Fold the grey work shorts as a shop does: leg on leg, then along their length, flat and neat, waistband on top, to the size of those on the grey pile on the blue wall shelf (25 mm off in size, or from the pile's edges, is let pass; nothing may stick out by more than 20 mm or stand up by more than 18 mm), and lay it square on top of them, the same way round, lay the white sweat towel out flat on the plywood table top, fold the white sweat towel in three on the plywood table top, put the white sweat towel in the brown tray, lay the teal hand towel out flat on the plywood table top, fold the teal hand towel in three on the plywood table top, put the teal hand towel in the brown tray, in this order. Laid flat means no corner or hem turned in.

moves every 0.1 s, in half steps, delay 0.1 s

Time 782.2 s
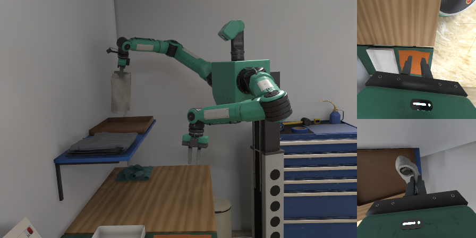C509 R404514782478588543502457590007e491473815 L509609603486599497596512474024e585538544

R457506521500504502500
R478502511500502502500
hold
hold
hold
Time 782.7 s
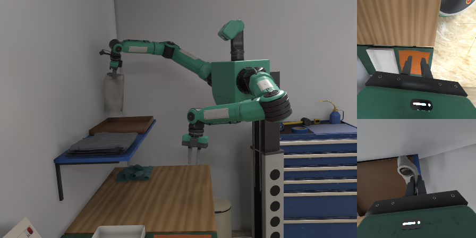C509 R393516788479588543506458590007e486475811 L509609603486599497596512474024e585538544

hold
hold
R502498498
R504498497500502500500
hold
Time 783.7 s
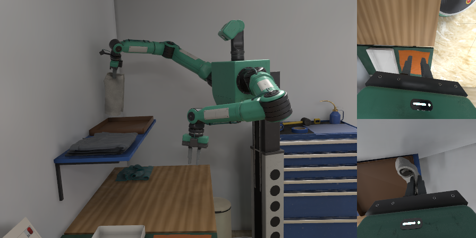C509 R394516787479588543507458590007e486475811 L509609603486599497596512474024e585538544

hold
hold
hold
hold
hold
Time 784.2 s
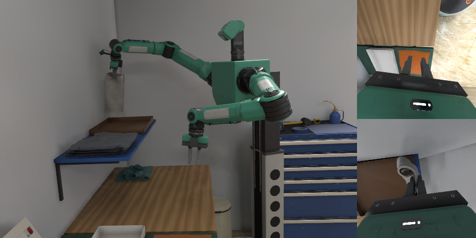C509 R394516787479588543507458590007e486475811 L509609603486599497596512474024e585538544

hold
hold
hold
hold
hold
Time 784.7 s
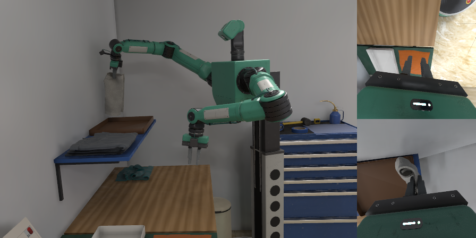C509 R394516787479588543507458590007e486475811 L509609603486599497596512474024e585538544

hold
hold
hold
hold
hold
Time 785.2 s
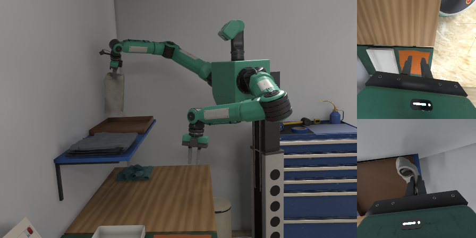C509 R394516787479588543507458590007e486475811 L509609603486599497596512474024e585538544

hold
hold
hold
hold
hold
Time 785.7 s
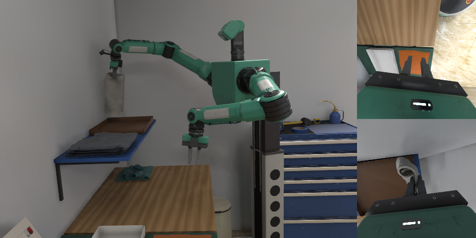C509 R394516787479588543507458590007e486475811 L509609603486599497596512474024e585538544

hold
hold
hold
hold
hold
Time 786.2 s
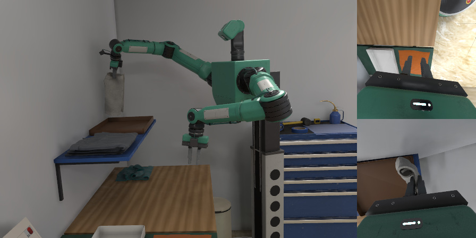C509 R394516787479588543507458590007e486475811 L509609603486599497596512474024e585538544

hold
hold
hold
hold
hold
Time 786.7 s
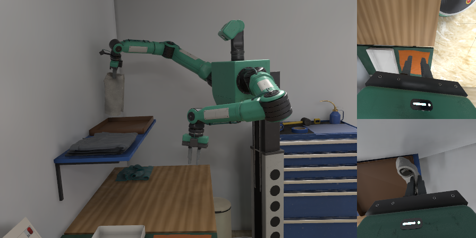C509 R394516787479588543507458590007e486475811 L509609603486599497596512474024e585538544

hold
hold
R515508512
R523520523500502498500
R525536525499504496500
R520546515499504496500
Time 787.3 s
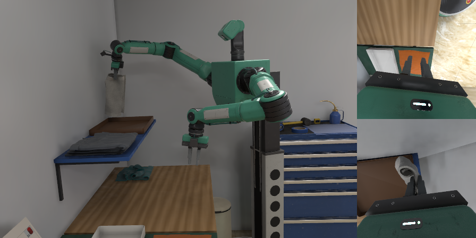C509 R396518789480588543507458590007e488476814 L509609603486599497596512474024e585538544

R511554495e485536510
R503552478502500498500
R499544462
R496534449504500500500
R495528443504500500500
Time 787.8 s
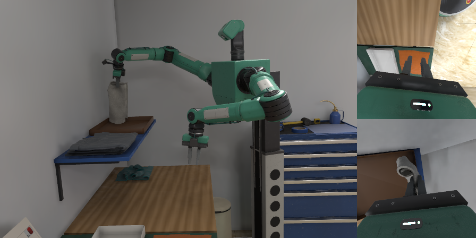C509 R398531787483588544506457590007e485482815 L509609604486599497596512474024e585538544

R493530443504500500500
R493532445504502500500
R492534449506502499500e469506444
R492536451e471504442
R492536451504500499500e472512446
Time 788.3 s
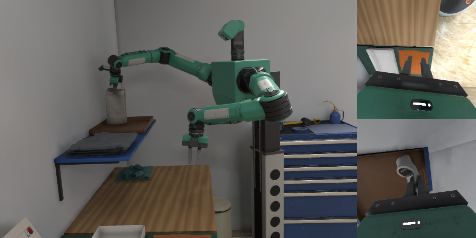C509 R395539773483587547507454588007e477484804 L509609603486599497596512474024e585538544

R494538453504500500500e470520448
R495538455504500500500e472518448
R495542455504502499500
R493542455
R493544455
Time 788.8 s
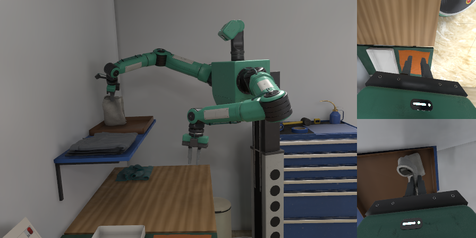C509 R392550759485585551506450586007e471487792 L509609603486599497596512474024e585538544

R495542457502500500500
R495544457
R495546457504500499500
R495544459
R495546459
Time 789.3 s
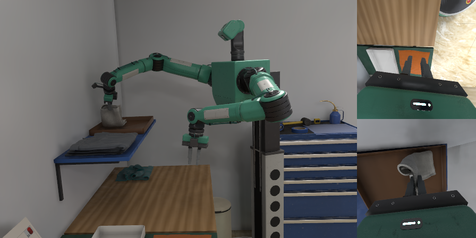C509 R390563747486584552506448585007e466495780 L509609603486599497596512474024e585538544

R495546459e486530446
R495546461
R495546459
R495546459
R493544459
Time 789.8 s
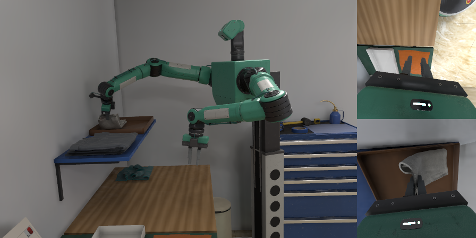C509 R388575735486584553506447585007e462503767 L509609603486599497596512474024e585538544

R495544457
R496534463
R499522476
R501510488
R502502498
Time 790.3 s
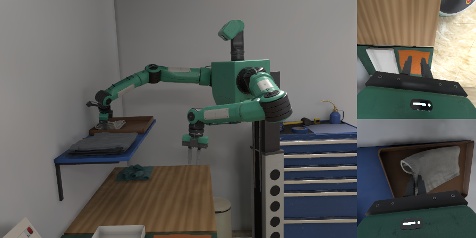C509 R386585726486584553506447585007e461512756 L509609603486599497596512474024e585538544

hold
hold
hold
hold
R503498504
R503498506
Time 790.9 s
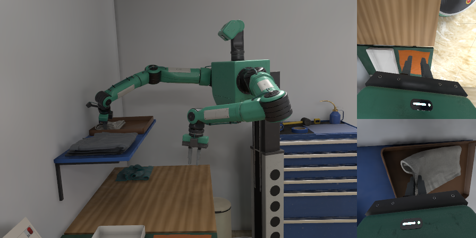C509 R386586725486584553506447585007e461512756 L509609603486599497596512474024e585538544

R501496506500502500500
hold
hold
hold
R504494502512500499500
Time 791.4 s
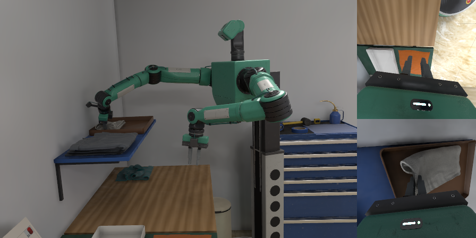C509 R386586725487584553506447585007e461512756 L509609603486599497596512474024e585538544

R502490500522500499500
R502490496526500499500
R502488496526500499500
R502486496526500499500
R502486498524500499500
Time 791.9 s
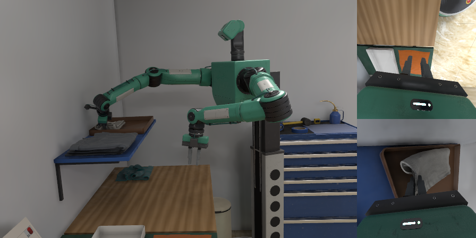C509 R386583724488572568506432573007e462515746 L509609603486599497596512474024e585538544

R504492500516500498500
hold
hold
hold
hold
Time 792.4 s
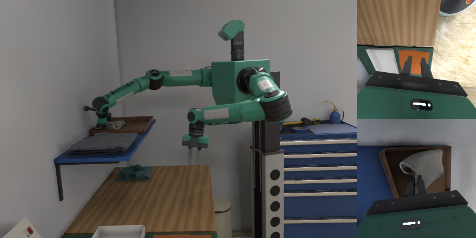C509 R386582723488566574505425567007e463519738 L509609603486599497596512474024e585538544

hold
R505498505
hold
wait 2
R504498502500500500521
hold
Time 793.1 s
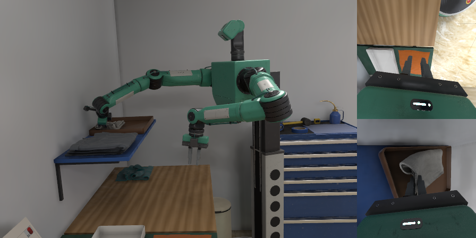C509 R386582723488566574505426567007e463519739 L509609603486599497596512474024e585538544

hold
hold
hold
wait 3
R505490493
R507480479
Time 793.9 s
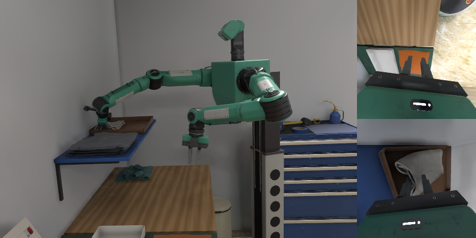C509 R386582723488566574505425567028e463519739 L509609603486599497596512474024e585538544

R508468467
R511460463
R510452469498498502500
R509452479494498501500
R507454493483498504500
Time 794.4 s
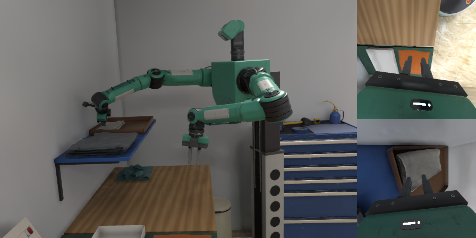C509 R388574715488566574505426567028e465516733 L509609603486599497596512474024e585538544

R510460501475498505500
R513462510471498507500
R519466510469498506500
R524466517469498506500
R526470521471498505500
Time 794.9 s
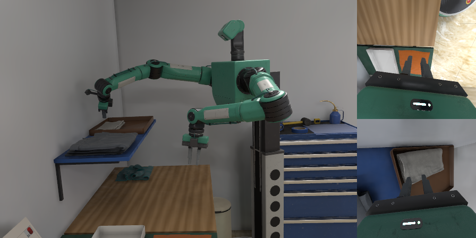C509 R390564714483579559506442581028e463503749 L509609603486599497596512474024e585538544

R523476525477498505500
R517484522483498504500
R510492513490498501500
hold
hold
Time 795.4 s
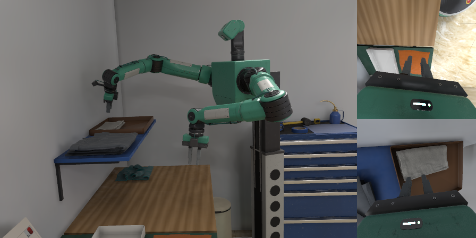C509 R395559718478588543506458590028e464496768 L509609603486599497596512474024e585538544

hold
hold
R513496506500492498513
R526492505500482496500e504486515
R535490506500470496500
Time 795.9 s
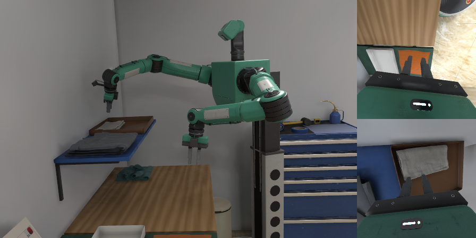C509 R395559718478588542504458590034e464496769 L509609603486599497596512474024e585538544

R544492505501464494500
R548494506501462492500
R546494506501462492500
R546494506501462492500
R546496506501462492500e512490538
